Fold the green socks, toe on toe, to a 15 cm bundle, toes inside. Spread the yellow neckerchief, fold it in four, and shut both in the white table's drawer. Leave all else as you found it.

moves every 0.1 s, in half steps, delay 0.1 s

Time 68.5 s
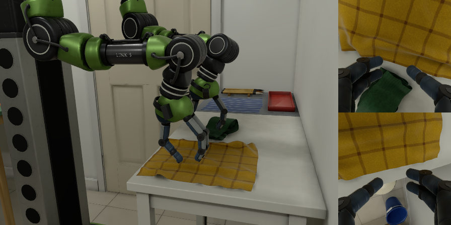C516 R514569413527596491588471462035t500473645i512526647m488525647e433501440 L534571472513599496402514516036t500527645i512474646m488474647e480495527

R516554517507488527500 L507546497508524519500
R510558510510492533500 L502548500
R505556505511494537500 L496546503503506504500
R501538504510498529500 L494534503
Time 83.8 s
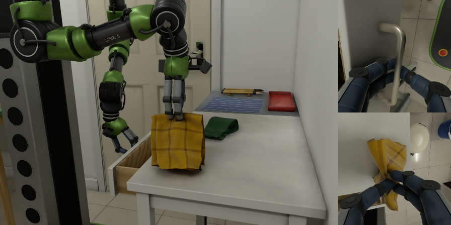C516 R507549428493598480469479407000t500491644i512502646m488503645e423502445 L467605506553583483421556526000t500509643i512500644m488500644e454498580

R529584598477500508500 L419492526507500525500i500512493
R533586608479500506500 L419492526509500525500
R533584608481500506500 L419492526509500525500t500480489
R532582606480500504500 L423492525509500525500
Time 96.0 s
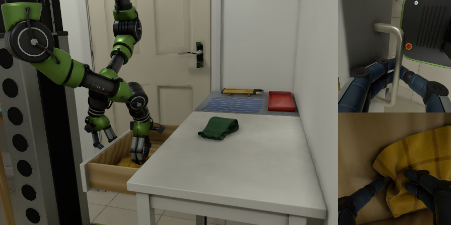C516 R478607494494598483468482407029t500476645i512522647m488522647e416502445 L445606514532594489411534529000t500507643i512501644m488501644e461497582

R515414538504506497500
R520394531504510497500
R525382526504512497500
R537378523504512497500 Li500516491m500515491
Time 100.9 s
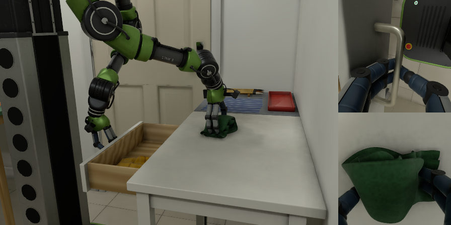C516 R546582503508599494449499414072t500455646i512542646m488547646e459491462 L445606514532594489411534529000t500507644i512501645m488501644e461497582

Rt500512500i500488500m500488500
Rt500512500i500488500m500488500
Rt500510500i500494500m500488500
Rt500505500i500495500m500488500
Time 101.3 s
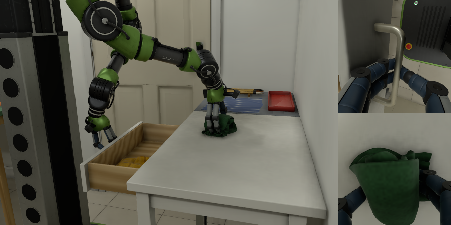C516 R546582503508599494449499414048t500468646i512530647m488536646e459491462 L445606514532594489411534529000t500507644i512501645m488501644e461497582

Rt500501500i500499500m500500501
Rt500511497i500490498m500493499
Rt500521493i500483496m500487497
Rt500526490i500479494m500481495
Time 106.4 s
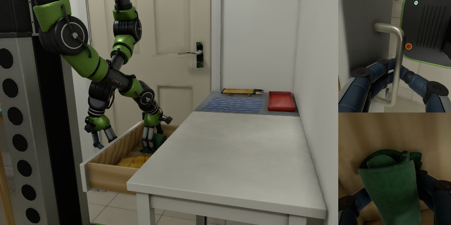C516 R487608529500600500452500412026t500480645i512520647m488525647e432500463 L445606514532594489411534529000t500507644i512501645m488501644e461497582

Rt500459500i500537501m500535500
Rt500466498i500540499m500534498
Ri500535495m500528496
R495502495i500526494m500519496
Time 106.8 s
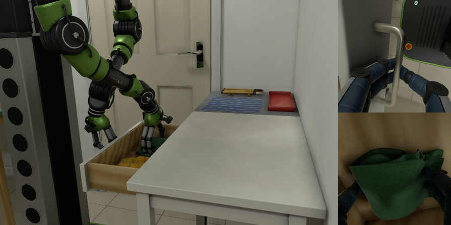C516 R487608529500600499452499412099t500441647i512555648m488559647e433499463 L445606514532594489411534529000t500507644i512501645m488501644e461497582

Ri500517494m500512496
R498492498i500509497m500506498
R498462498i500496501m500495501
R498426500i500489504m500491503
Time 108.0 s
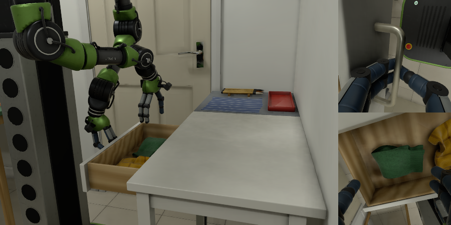C516 R488573526500600500452500412109t500436646i512563647m488563647e421502450 L445606514532594489411534529000t500507644i512501645m488501644e461497582

R525440365
R530444348
R532446339
R532446337
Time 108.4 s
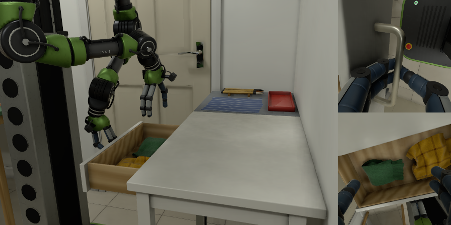C516 R492563504500600501452500412109t500436646i512563647m488563647e412502443 L445606514532594489411534529000t500507644i512501645m488501644e461497582

R532448335
R532448337
R532448335
R531450343
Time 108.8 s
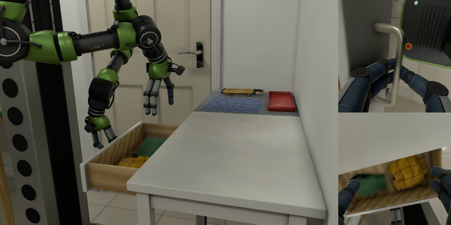C516 R498554478500600501452501412109t500436646i512563647m488563647e405501443 L445606514532594489411534529000t500507644i512501645m488501644e461497582

R523462386 Lt500480490i500513493m500519486
R512480437
hold
hold
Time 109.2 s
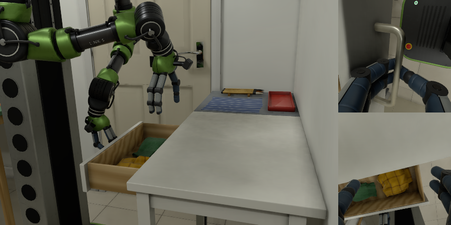C516 R501549460500600501452501412109t500436646i512563647m488563647e407502446 L445606514532594489411534529000t500507644i512501645m488501644e461497582

hold
hold
L525490491498500490500
L551490480495500483500
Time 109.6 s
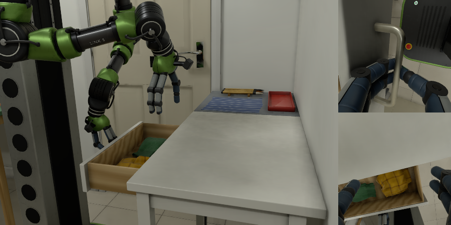C516 R502549460500600500452500412109t500436646i512563647m488563647e407502446 L445606514532594489411534529000t500507644i512501645m488501644e461497582

L576490473493500475500t500480489i500515491
L586490469491500473500
L588490469490500471500
L588490469490500471500t500478487m500512493
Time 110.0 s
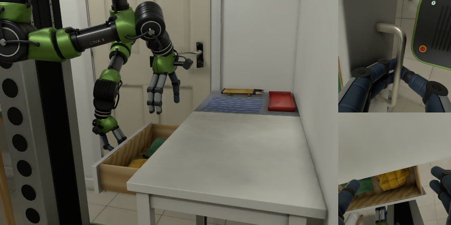C516 R501549460500600500452500412109t500436646i512563647m488563647e407502446 L458606509544589485416546528000t500508644i512502645m488502643e458497582

L586490469493500473500
L586490469493500473500
L586490469493500473500
L586490471491500473500m500513493
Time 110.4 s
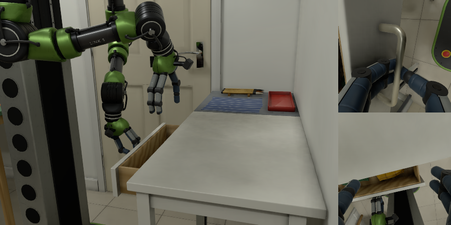C516 R502549460500600500452500412109t500436646i512563647m488563647e407502446 L473606504557580481424560525000t500507644i512502644m488502644e452498580

L586490471491500473500
L584490472491500475500
L570490474494500481500
L557492479495500487500
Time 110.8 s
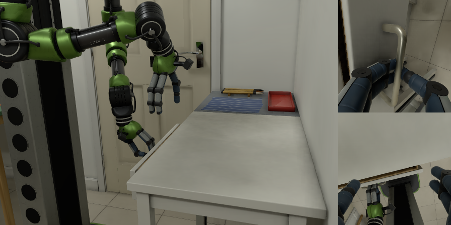C516 R502549460500600500452500412109t500436646i512563647m488563647e407502446 L488605499568570477434572522000t500508644i512503644m488503644e448499575

L544492483498500490500
L538492487
L536492487499500494500
L532492488
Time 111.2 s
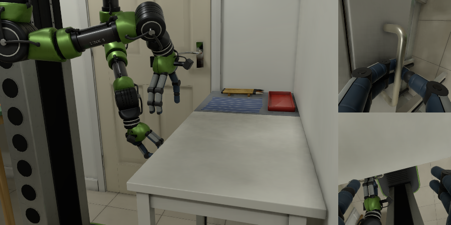C516 R502549460500600500452500412109t500436646i512563647m488563647e407502446 L496605497571566476438575521000t500508644i512503644m488503644e447500570

L523492492
hold
hold
hold
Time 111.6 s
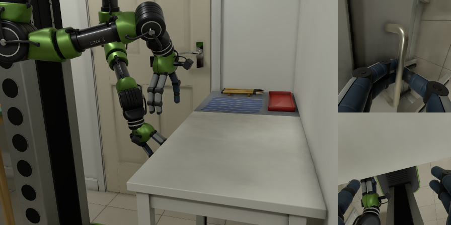C516 R502549460500600500452500412109t500436646i512563647m488563647e407502446 L499605495572565475439576521000t500508644i512504644m488504644e446501568

hold
Li500512493
Lt500486492i500503497m500502497
Lt500502498i500487501m500487501
Lt500513501i500479503m500479503
Lt500514502i500481503
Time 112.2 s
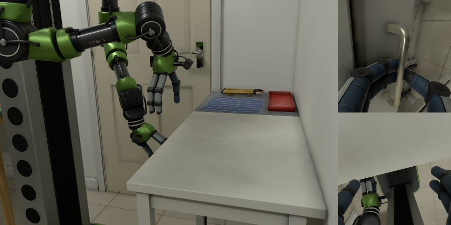C516 R502549460500600500452500412109t500436646i512563647m488563647e407502446 L500605495572564475439577521000t500512644i512499644m488499643e446501568

Lt500512501i500483502m500483502
Lt500506501i500484502m500484502
Lt500501500i500484502m500484502
Li500483502m500483502
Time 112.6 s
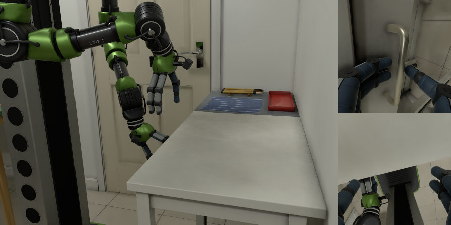C516 R501549460500600500452500412109t500436646i512563647m488563647e407502446 L499605495573564475439577521021t500525646i512487645m488487645e446500568

Li500483502m500483502
L502492498i500483502m500482502
L486478503i500483502m500482502
L471464510i500483502m500482502
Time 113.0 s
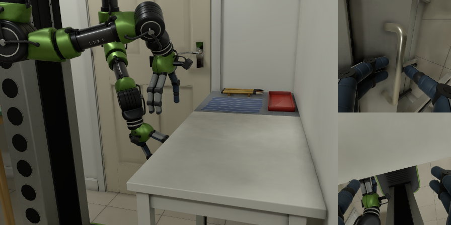C516 R501549460500600500452500412109t500436646i512563647m488563647e407502446 L499605496573564476440577521024t500524646i512482646m488483645e447501568

L456452515i500483502m500482502
L449448522m500484502
L450446536
L456440547i500506500m500506500
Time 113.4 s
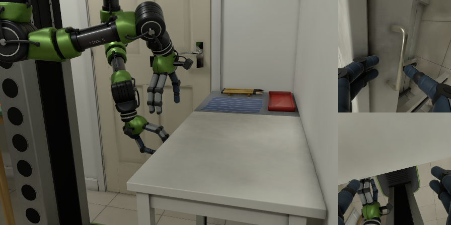C516 R502549460500600500452500412109t500436646i512563647m488563647e407502446 L492597498572564475439577520040t500524646i512467648m488466647e447499576

L466430557i500511499m500512499
L474420566i500511499m500512499
L477414574i500507499m500508499
L479416571
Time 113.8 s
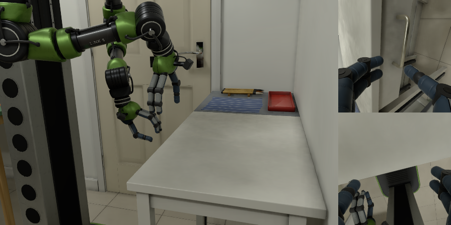C516 R502549460500600500452500412109t500436646i512563647m488563647e407502446 L487586507572565475438576521031t500524646i512475647m488475647e448494589

L485440552
L491468528i500501500
hold
L498496502
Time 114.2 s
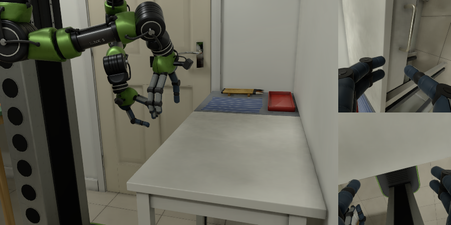C516 R501549460500600500452500412109t500436646i512563647m488563647e407502446 L484576515572565475438576521029t500524646i512477647m488478647e448487601

L500498500
hold
hold
hold
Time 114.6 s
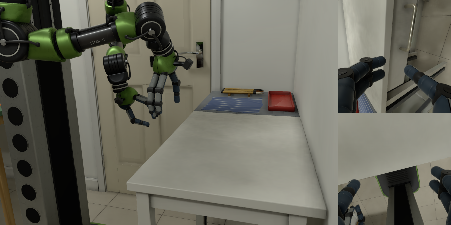C516 R501549460500600500452500412109t500436646i512563647m488563647e407502446 L485576515572565475439576521029t500524646i512478647m488478647e448487602

hold
hold
hold
hold
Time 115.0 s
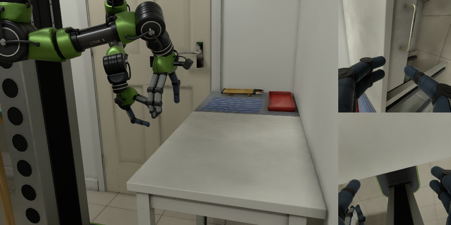C516 R501549460500600500452500412109t500436646i512563647m488563647e407502446 L485576515572565475439576521029t500524646i512478647m488478647e448487602

hold
hold
hold
hold
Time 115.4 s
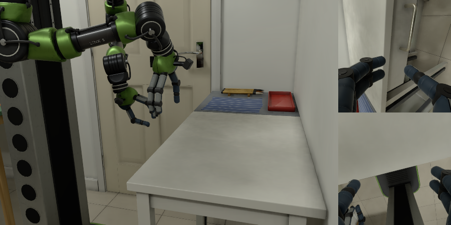C516 R501549460500600500452500412109t500436646i512563647m488563647e407502446 L485576515572565475439576521029t500524646i512478647m488478647e448487602

done
